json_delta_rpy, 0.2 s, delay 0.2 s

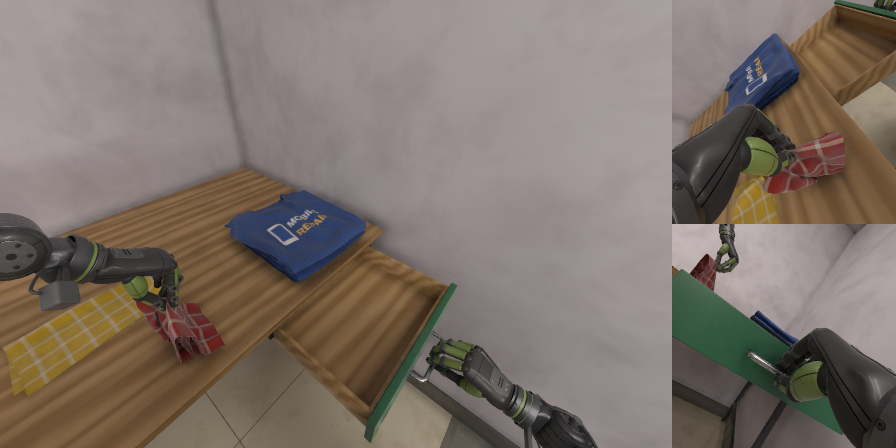R 387 -218 713, 55 65 -53, 33 41 85, 3, tips 15 39 124, 21 57 126, 4 58 125, -13 58 122, -28 52 109. L 407 309 903, 1 1 -100, -77 64 0, 0, tips 15 -38 125, 21 -51 126, 3 -48 125, -12 -47 121, -28 -49 109. Base. Head 0 36. Camera 109 2 1295, 81 0 -59, 0 -100 0

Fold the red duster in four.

{"right": {"grip": 0.00}, "left": {"position": {"x": -11.4, "y": 9.6, "z": -8.8}}}
